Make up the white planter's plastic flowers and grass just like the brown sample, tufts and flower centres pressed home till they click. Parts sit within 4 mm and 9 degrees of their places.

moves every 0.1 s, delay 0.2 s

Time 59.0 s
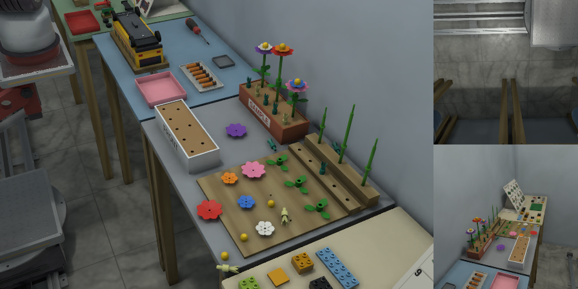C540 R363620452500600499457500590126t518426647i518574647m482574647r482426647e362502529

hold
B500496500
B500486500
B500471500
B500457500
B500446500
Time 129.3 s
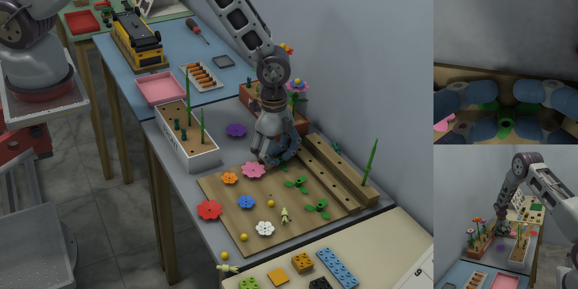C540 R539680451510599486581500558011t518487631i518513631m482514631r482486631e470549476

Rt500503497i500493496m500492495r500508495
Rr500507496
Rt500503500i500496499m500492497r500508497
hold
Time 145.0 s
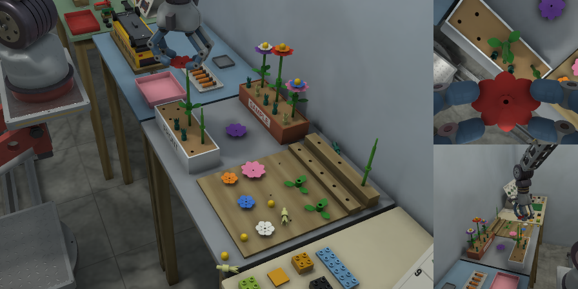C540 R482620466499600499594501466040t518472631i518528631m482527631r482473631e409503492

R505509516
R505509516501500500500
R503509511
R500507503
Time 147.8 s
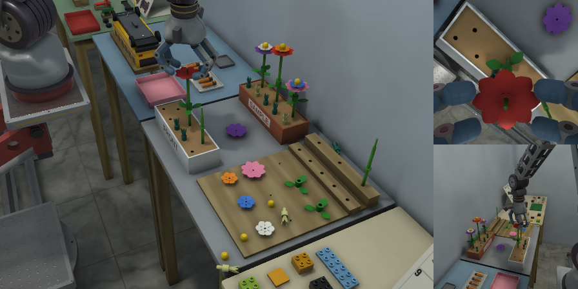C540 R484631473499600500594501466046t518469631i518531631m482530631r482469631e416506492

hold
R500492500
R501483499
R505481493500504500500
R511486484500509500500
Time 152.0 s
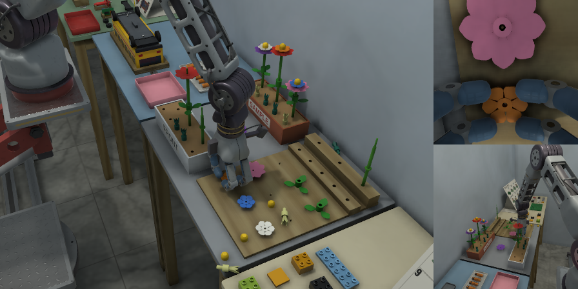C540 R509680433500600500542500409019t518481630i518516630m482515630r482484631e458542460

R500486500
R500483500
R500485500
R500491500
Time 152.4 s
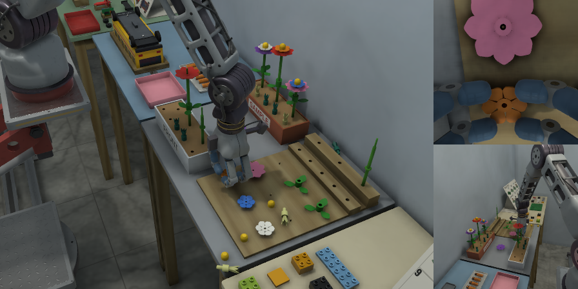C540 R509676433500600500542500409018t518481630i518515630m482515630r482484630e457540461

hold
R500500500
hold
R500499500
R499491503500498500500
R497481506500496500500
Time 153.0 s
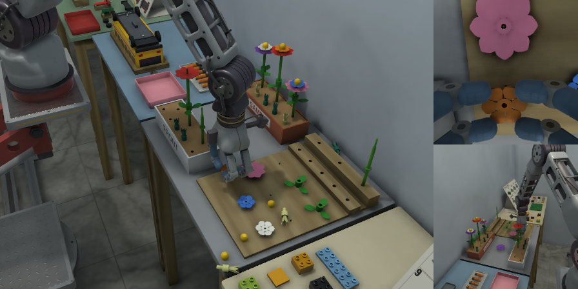C540 R509673433500600500542500409018t518481630i518515630m482515630r482484630e455538462

R495466510500493500500
R494454513500490500500
R491446518501487501500
R489444522501486501500
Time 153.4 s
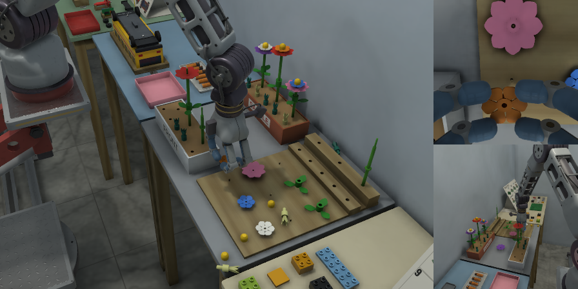C540 R508665435500600500547500412018t518481630i518515630m482515630r482484630e451532465

R485445528500484501500
R481450534500482501500
R476458540500480501500
R472464543501478501500
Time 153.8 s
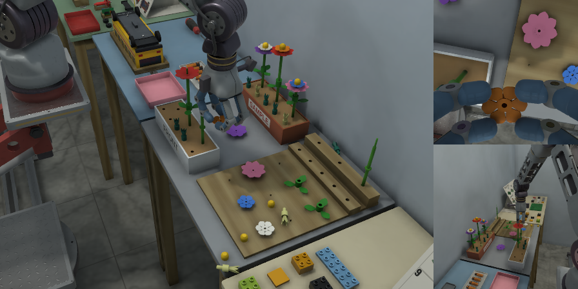C540 R502639446499600500567500426018t518481630i518515630m482515630r482484630e433515478

R468472540501477501500
R467479534500477501500
R473486525500481501500
R481492515501487501500
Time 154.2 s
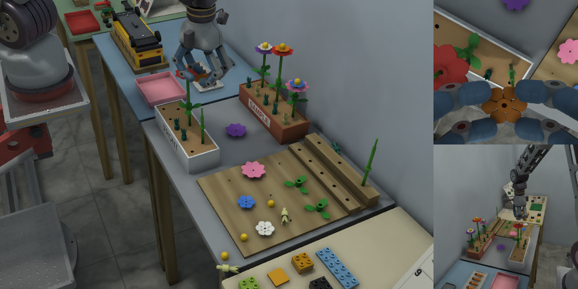C540 R492626461499600499585500447018t518481630i518515630m482515630r482484630e420507487

R490497506501493501500
R497499502
hold
hold
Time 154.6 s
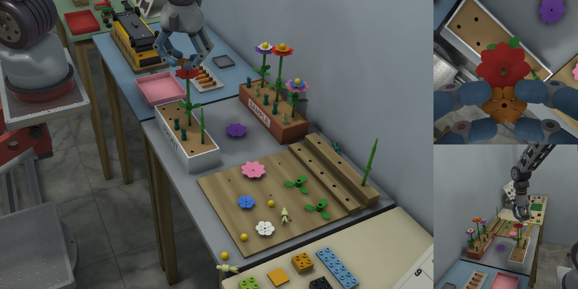C540 R483622469498600499594501466018t518481630i518515630m482515630r482484630e411504492

R502503505
R504507510
R504509512
R503509510
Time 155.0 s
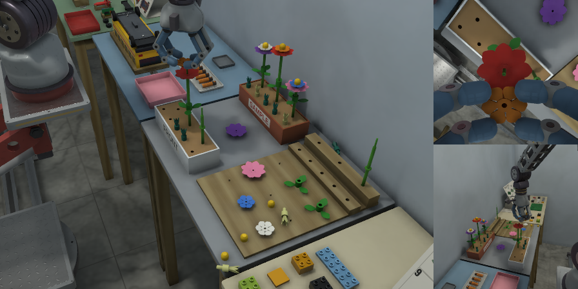C540 R484623470498600499594502466018t518481630i518515630m482515630r482484630e412504492

R502507506
R501506501
R500506499
R500506500
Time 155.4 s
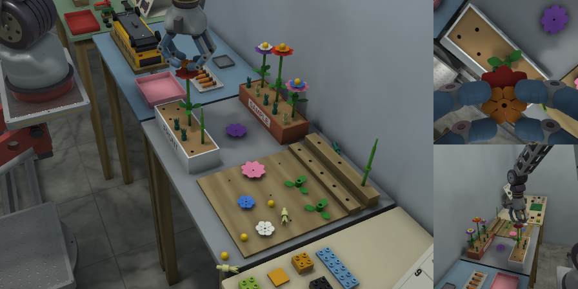C540 R485626474498600499594502466018t518481630i518515630m482515630r482484630e414505492

hold
hold
R500500500
hold
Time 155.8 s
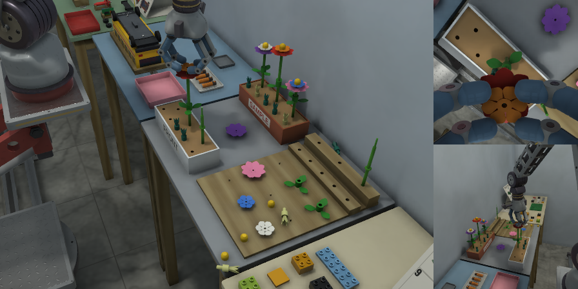C540 R485628474498600499594502466018t518481630i518515630m482515630r482484630e415505492

hold
R500503500
R500506500
R500505500
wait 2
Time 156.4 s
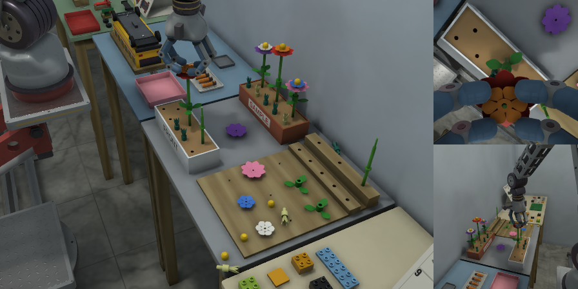C540 R485629474498600499594502466018t518481630i518515630m482515630r482484630e416505492

Rt500501499i500497499m500497498r500504498
Rt500501500i500499500m500499500r500501500
Rt500499500i500501500m500501500r500499500
hold
Rt500498500i500501500m500502500r500498500
Rt500498500i500502500
Rt500497500i500504500m500504500r500497500
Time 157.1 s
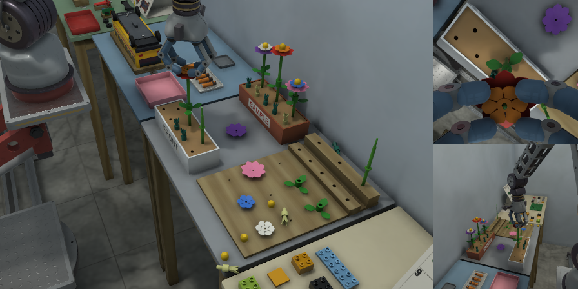C540 R485629474498600499594502466019t518480630i518516630m482516630r482484630e416506492

Rt500498500i500504500m500504500r500496500
Rt500499500i500504500m500504500
hold
Rt500501501i500501501
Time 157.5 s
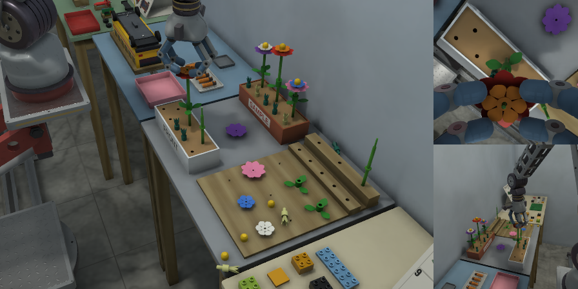C540 R485629474498600499594502466026t518478630i518520630m482520630r482480631e416506492

Rr500499500
hold
hold
hold
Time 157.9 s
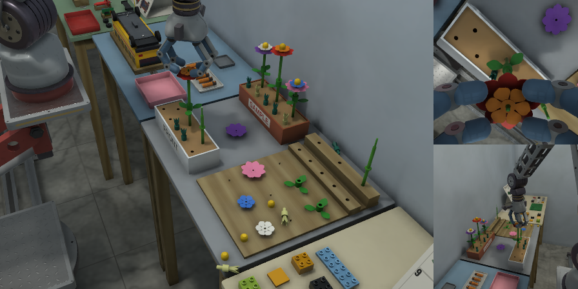C540 R485629474498600499594502466027t518479631i518521631m482521630r482479631e416506492

R500499500
R500492500
R500484498
R503483492
R508488483502501500500
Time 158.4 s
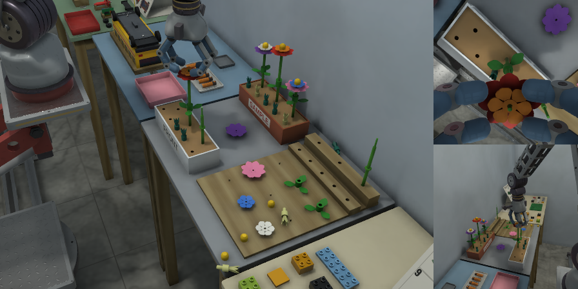C540 R485628474498600499594502466026t518479631i518521631m482521630r482478631e415505492

R515501469503501499500
R520513456504501499500
R523520449504501498500
R523521447504502498500
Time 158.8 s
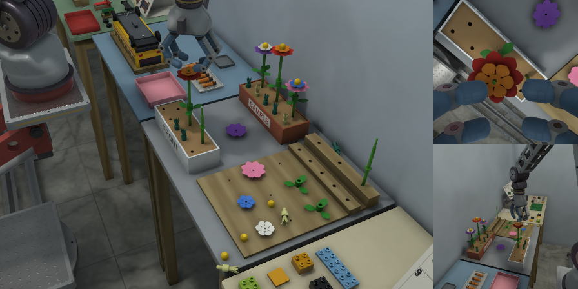C540 R488624466499600502594502465026t518479631i518521631m482521630r482478631e416506490

R524521447504502498500
R524522447504501498500
R522522446504501497500
R520523446504502497500
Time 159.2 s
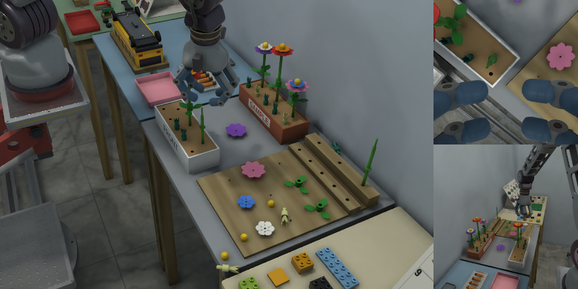C540 R499633442501600509593502463026t518479631i518521631m482521630r482478631e433517471

R516524445504502497500
R511526445504501497500
R506528445505502496500
R503529446505502496500
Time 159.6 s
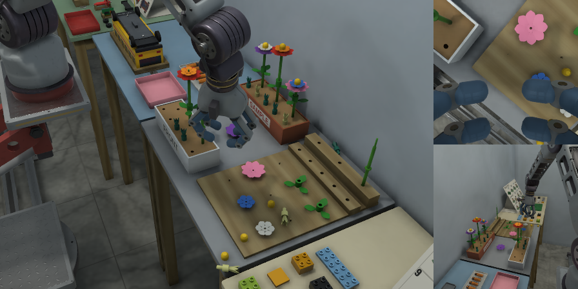C540 R507643419505599516592502461026t518479631i518521631m482521630r482478631e442531454

R501530446506502497500
R500532448506502497500
R499533455504502497500
R499532465503501497500
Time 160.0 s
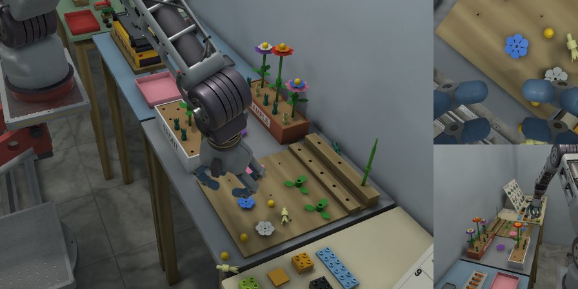C540 R508654399509597523591501459026t518479631i518521631m482521630r482478631e444543440

R499527480
R499521493
R501511500
hold
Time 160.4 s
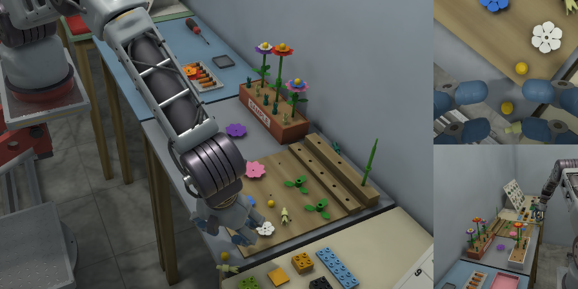C540 R507668383513595528591501458026t518479631i518521631m482521630r482478631e446561427

hold
hold
R499507500t500502500i500498500m500499501r500502500
R499515500t500502499i500497499m500498499r500503499
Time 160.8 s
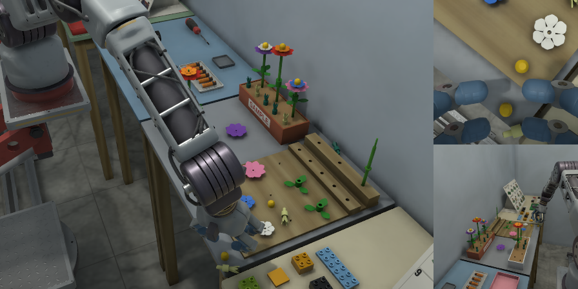C540 R507670384513595528591500458026t518479631i518521631m482521630r482478631e446561427

R499521500t500505498i500493497m500493497r500507497
R500522500t500500499i500499499m500499499r500501499
R500519500t500500501i500501501m500501501r500499501
R500515500t500498501
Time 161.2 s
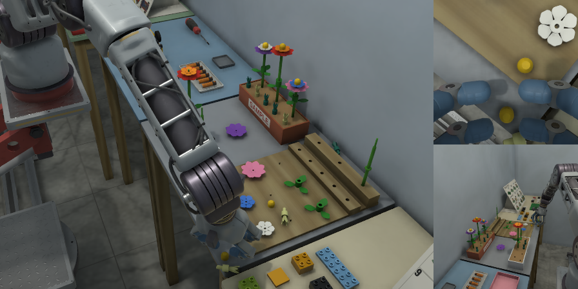C540 R507677384513595528591500458019t518482630i518517629m482518629r482483629e447564426

R500508500i500502501
hold
hold
Rt500503500i500498500m500499500r500502500
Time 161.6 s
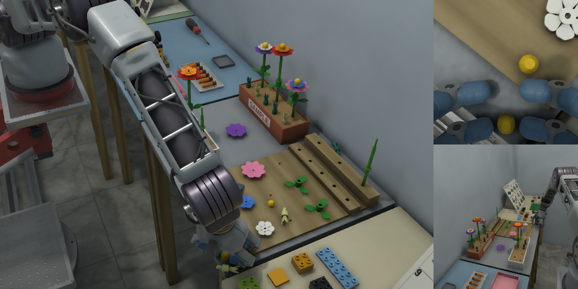C540 R507682384513595528591500458023t518480630i518519631m482520630r482481631e448568425

Rt500506500i500495500m500495500r500505500
hold
Ri500495500m500495500r500505500
Rt500502500i500496500m500495500r500504500
Rt500502500
Rt500499500i500498499m500498499r500502499
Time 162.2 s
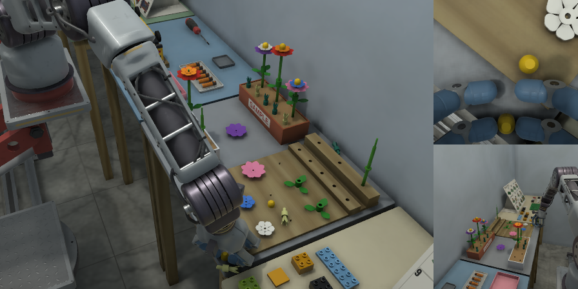C540 R507682384513595528591500458013t518486630i518515631m482515630r482485631e448568425

Rt500500498i500496497m500495497r500505497
R500499500t500502497i500494496m500493495r500508495
R500493500
R500486500
R500483500
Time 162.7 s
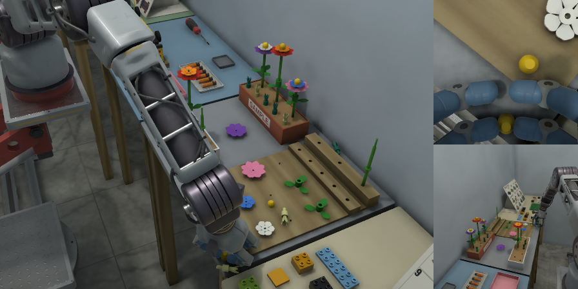C540 R507681384513595528591500458004t518488628i518508628m482513630r482487630e448568425

R500485500
R500491500
hold
hold
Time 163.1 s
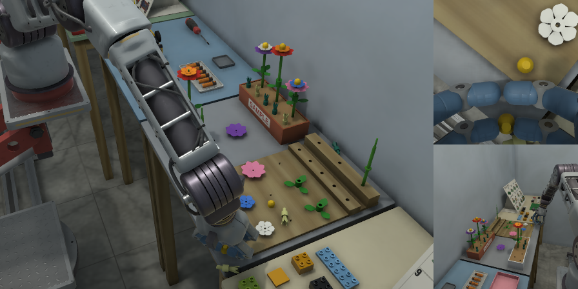C540 R507676384513595528591500458001t518489628i518506627m482514630r482487630e447564426

hold
R498494506
R495486514
R491475524
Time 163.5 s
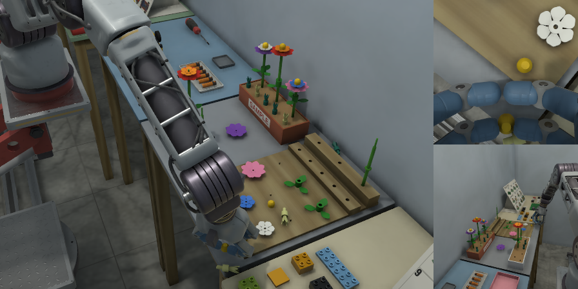C540 R507675384513595528591500458001t518489628i518506627m482514630r482487630e447564426

R487468532
R484460538501499500500
R483457541
R484456543
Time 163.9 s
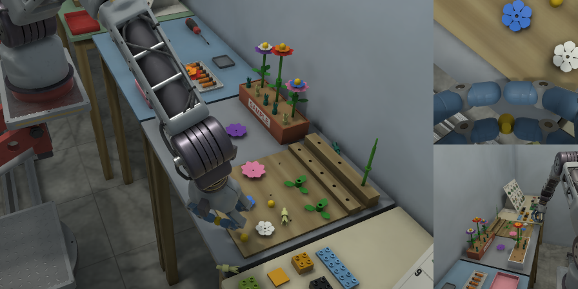C540 R502661397513595528591500458001t518489628i518506627m482514630r482487630e442546436

R484457544500499500500
R485459546501498501500
R488461548501498501500
R491464551501498501500
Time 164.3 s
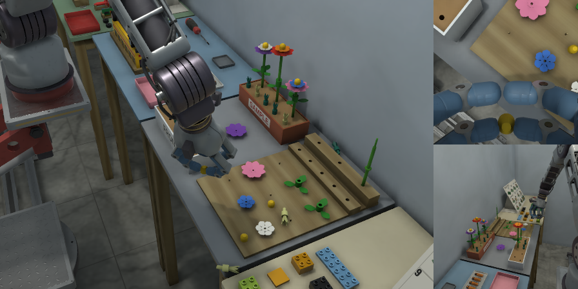C540 R496645413513595528591499459001t518489628i518506627m482514630r482487630e435530447

R492466554501498500500
R494469556501498500500
R494472557501498500500
R494478558501498501500
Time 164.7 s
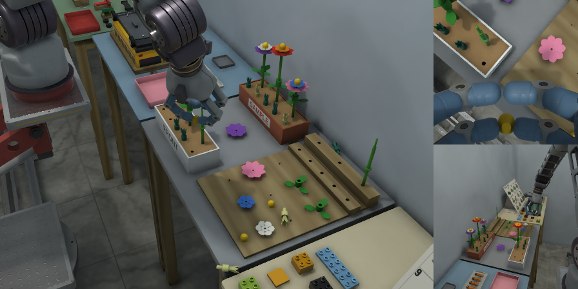C540 R492630435512595529592500462001t518489628i518506627m482514630r482487630e427516464

R492485559501498501500
R490494556501498500500
R489501549501498500500
R491504536
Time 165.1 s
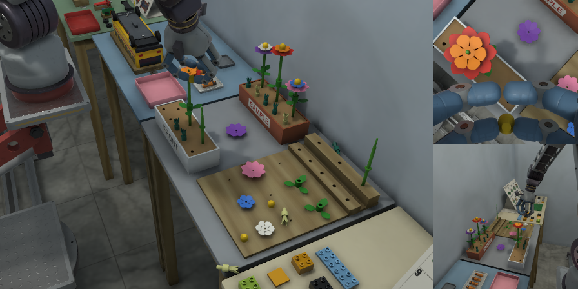C540 R490622460511595529593500464001t518489628i518506627m482514630r482487630e417508479

R494503523
R497501511
hold
hold
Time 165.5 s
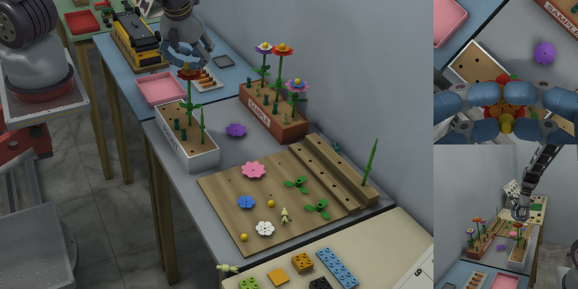C540 R486623474511595530594500465001t518489628i518506627m482514630r482487630e412505487

hold
R501504505
R502508509
R502509507499500499500
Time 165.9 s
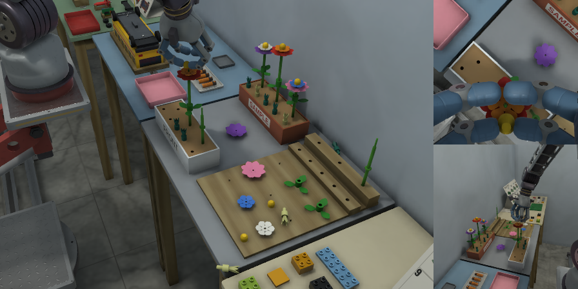C540 R486623474511595530594500465001t518489628i518506627m482514630r482487630e412505487

R501508502
R500506501
R500505500
R500503500
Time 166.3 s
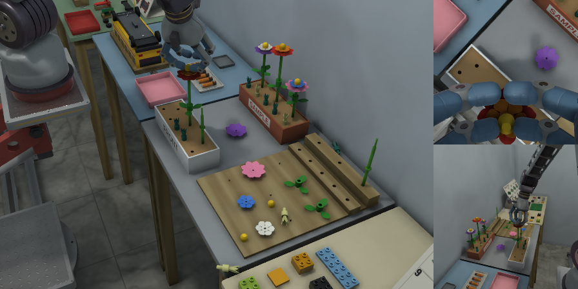C540 R487627477511595529594499465001t518489628i518506627m482514630r482487630e414505487

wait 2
Rm500493497
R498501502
R496501504
hold
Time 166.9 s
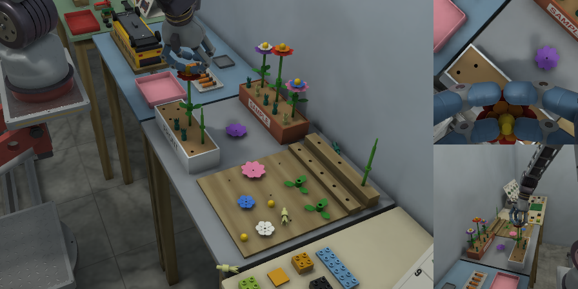C540 R487628477511595529594499465001t518489628i518506627m482514630r482487630e414505487

hold
R500501500
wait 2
Rt500498501i500503501m500496498r500504498
Rt500493502i500509503m500502500r500497500
Rt500491503i500513504m500506501r500493501
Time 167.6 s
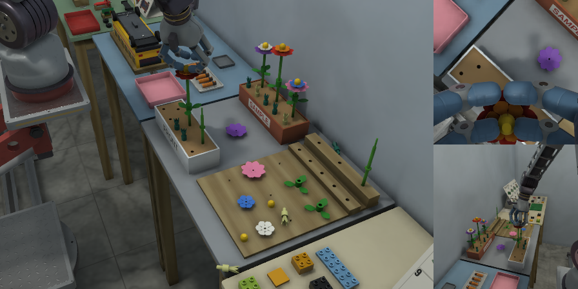C540 R486628478511595529594499465001t518489628i518506627m482514630r482487630e414505487

Ri500512503m500507501r500492501
R500500500t500496501m500506501r500494501
Rm500505501r500496501
Ri500501500r500497501
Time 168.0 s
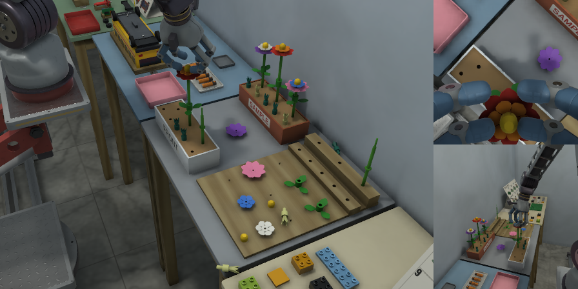C540 R486628478511595529594499465022t518481630i518519630m482518630r482481630e414505487

Rm500501500r500500501
Rm500499500r500501500
hold
hold
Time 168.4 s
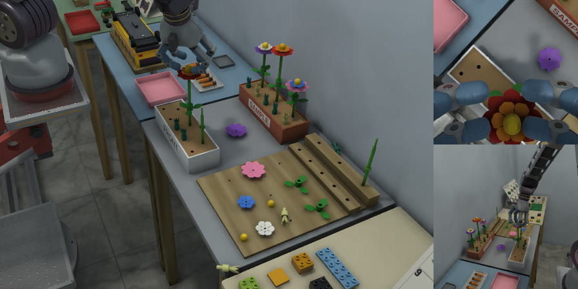C540 R486628478511595529594499465025t518479630i518521631m482522631r482478631e414505487

hold
R500494500498500501500t500503500i500498500m500497500r500503500
R500489501495500502500t500502500i500497499m500497499r500503499
R500492502488499505500t500501500i500499500m500499500r500501500
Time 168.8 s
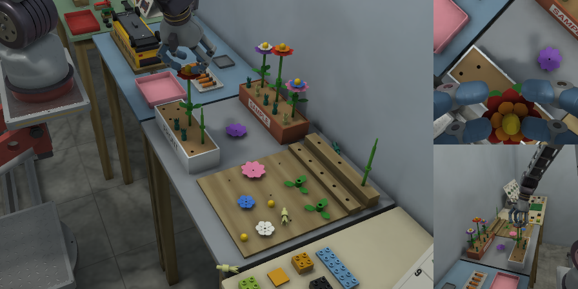C540 R486628478511595529594500465025t518479630i518521631m482521630r482479631e414505487

R501498502482500508500i500499500m500499500r500501500
R501500502482500507500t500502499i500496499m500496499r500504499
R501500501485500505500t500499500i500499500m500499500r500501500
Rt500502500i500496499m500496499r500504499
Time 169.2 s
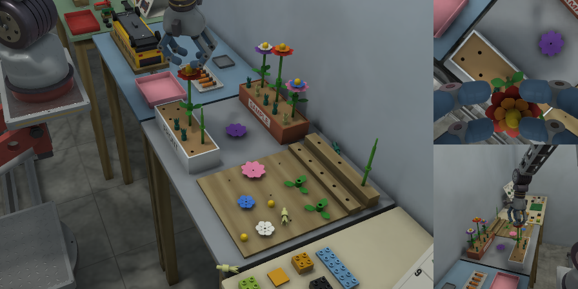C540 R486625478502600508594500466021t518481630i518518630m482518630r482482630e412504493

R500500500497500501500t500500501i500501501m500501501r500498501
hold
Ri500502501m500502501
Rt500502500i500499500m500499500r500502500
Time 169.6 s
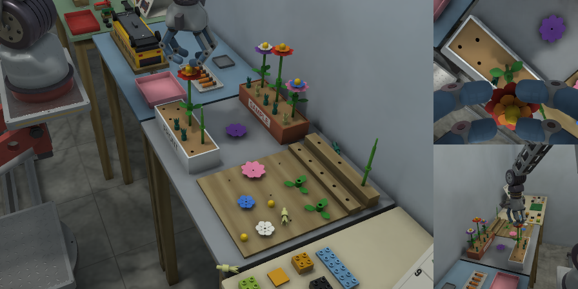C540 R486625478500600500594500465018t518482630i518516630m482516630r482484630e413504494

Rt500505500i500495500m500495500r500505500
Rt500506500
Ri500495500m500495500r500505500
Rt500503500i500495500m500495500r500505500
Rt500503500i500495500m500495500r500505500
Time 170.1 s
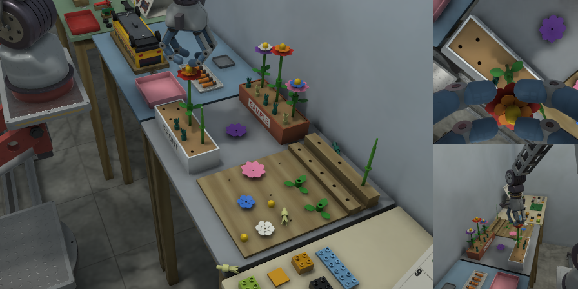C540 R486625478500600500594500466010t518487631i518513631m482513631r482486631e413504494

Rt500503500i500495500m500495500r500505500
Rt500504500i500495500m500495500r500505500
R501501500t500504500i500496500m500496500r500505500
R502503499t500504500i500497500m500497500
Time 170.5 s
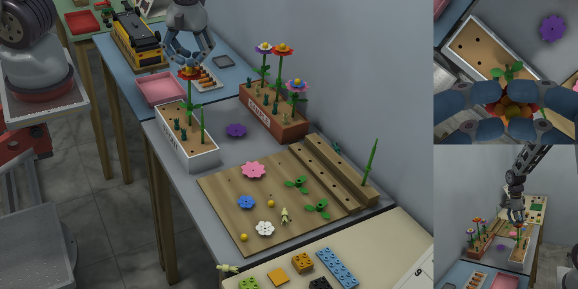C540 R486625478500600500594500466001t518491631i518508631m482508631r482492631e413504494

R503505497t500502498i500496497m500495497r500505497
R502507497t500502498i500495497m500495497r500505497
R500509499
R499511501
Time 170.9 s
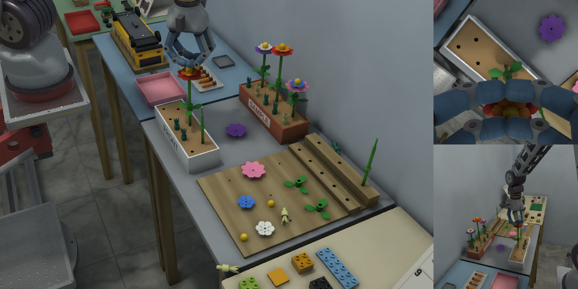C540 R487626477500600500594500466000t518493631i518506631m482506630r482494631e414505493

R498512501
R498511501
Rr500504500
hold
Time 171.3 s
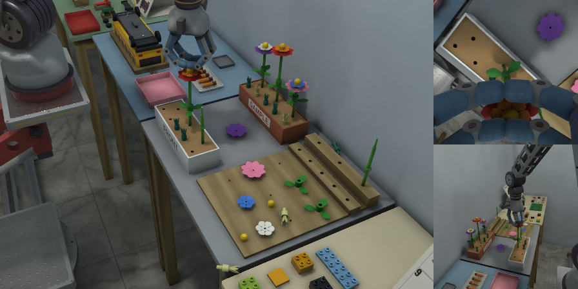C540 R487627477500600499594499466000t518493631i518505630m482506627r482493629e415505493

R498510501m500496502
R498509501
R499504501i500497499
R500499500t500501499m500497502
R500494500i500497498
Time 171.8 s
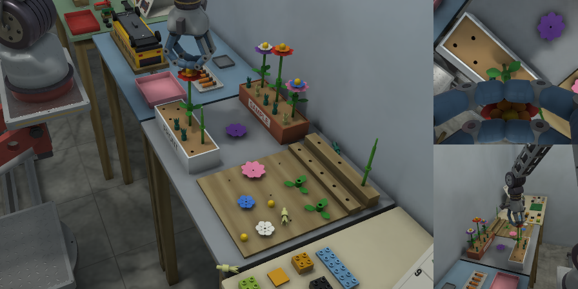C540 R487627477500600499594499466000t518493631i518505630m482506627r482493629e415505493

R500491500
R501492500
hold
R500500500
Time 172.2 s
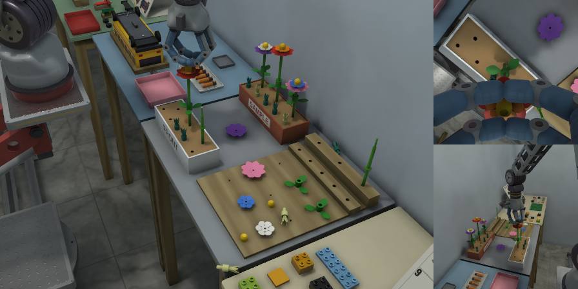C540 R487624477500600500594500466000t518492631i518505630m482506630r482493631e413505494

Rr500503498
hold
hold
hold
